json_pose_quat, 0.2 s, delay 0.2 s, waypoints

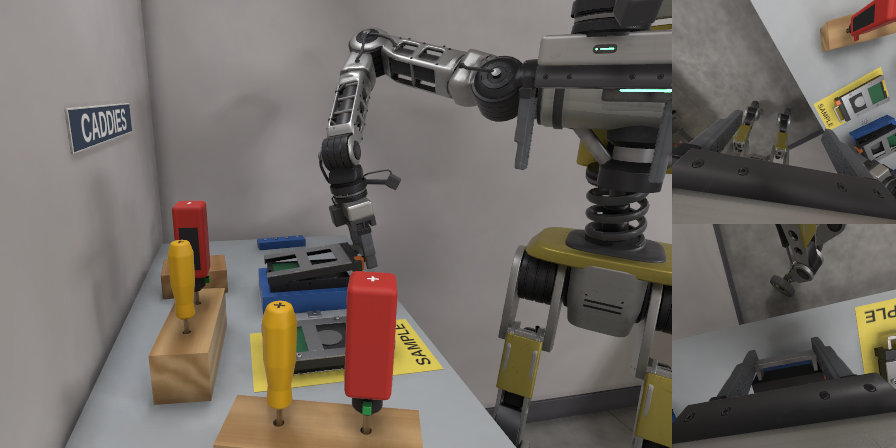R 190 -413 76, -18 18 -97, 70 71 0, 74. L 400 -52 316, 0 0 -100, 0 -100 0, 110. Base. Camera 914 -29 376, -81 -51 -28, -54 84 2
{"right": {"position": [0.190, -0.413, 0.076], "rotation": [0.122, -0.376, -0.917, -0.051], "gripper": 0.074}, "left": {"position": [0.400, -0.052, 0.316], "rotation": [0.000, 1.000, 0.001, 0.001], "gripper": 0.110}, "base": [0.000, 0.000, 0.000]}

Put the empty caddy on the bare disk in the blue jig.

{"right": {"position": [0.190, -0.413, 0.068], "rotation": [0.121, -0.376, -0.917, -0.050], "gripper": 0.063}, "left": {"position": [0.401, -0.051, 0.316]}}
